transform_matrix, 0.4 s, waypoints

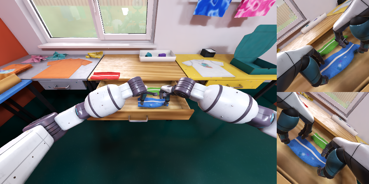R 743 -189 710, 4 1 -100, 99 16 4, 46, tips 21 24 153, 30 91 155, 6 91 154. L 748 -32 711, 4 0 -100, -98 17 -3, 46, tips 21 -24 153, 30 -91 155, 5 -91 154. Base. Head 0 42. Camera 265 0 1221, 74 0 -67, 0 -100 0
right matrix: -0.163 0.986 0.039 0.743 0.987 0.162 0.008 -0.189 0.001 0.039 -0.999 0.710; gripper: 0.046; thumb: 0.021 0.024 0.153; index: 0.030 0.091 0.155; middle: 0.006 0.091 0.154
left matrix: -0.169 -0.985 0.035 0.748 -0.986 0.169 -0.002 -0.032 -0.004 -0.035 -0.999 0.711; gripper: 0.046; thumb: 0.021 -0.024 0.153; index: 0.030 -0.091 0.155; middle: 0.005 -0.091 0.154
base: 0.000 0.000 0.000
head: 0.001 0.732

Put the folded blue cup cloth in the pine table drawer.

right matrix: -0.165 0.978 0.126 0.776 0.986 0.163 0.028 -0.205 0.007 0.129 -0.992 0.700; thumb: 0.022 0.024 0.153; middle: 0.005 0.091 0.154
left matrix: -0.170 -0.985 0.034 0.748 -0.986 0.170 -0.003 -0.032 -0.003 -0.034 -0.999 0.712; thumb: 0.022 -0.025 0.153; middle: 0.006 -0.091 0.154
